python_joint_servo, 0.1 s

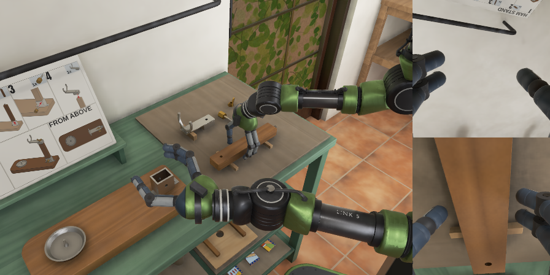R joints -7 -9 92 -23 -47 -129, 474 -185 42, 8 14 -99, -86 50 0, 69, tips 0 -43 146, 12 42 147, -12 42 147. L joints 3 -23 114 -89 -18 9, 542 229 335, 94 -32 10, 33 94 -13, 72, tips 0 45 145, 12 -44 147, -12 -44 147. Torso joints 816. Base. Camera 264 657 859, 27 -69 -67, -94 -35 -1
right.servo_j([-0.127, -0.151, 1.600, -0.408, -0.828, -2.245])
right.gripper.move(0.069)
right.move_thumb(0.000, -0.043, 0.146)
right.move_index(0.012, 0.042, 0.147)
right.move_middle(-0.012, 0.042, 0.147)
left.servo_j([0.054, -0.410, 1.982, -1.554, -0.314, 0.152])
left.gripper.move(0.072)
left.move_thumb(0.000, 0.045, 0.145)
left.move_index(0.012, -0.044, 0.147)
left.move_middle(-0.012, -0.044, 0.147)
torso.move(0.816)
base.move(0.000, 0.000, 0.000)

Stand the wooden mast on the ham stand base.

right.servo_j([-0.127, -0.151, 1.599, -0.408, -0.827, -2.244])
right.gripper.move(0.058)
right.move_thumb(0.000, -0.035, 0.146)
right.move_index(0.012, 0.034, 0.147)
right.move_middle(-0.012, 0.034, 0.147)
left.servo_j([0.054, -0.410, 1.982, -1.555, -0.313, 0.154])
base.move(0.000, 0.000, -0.001)
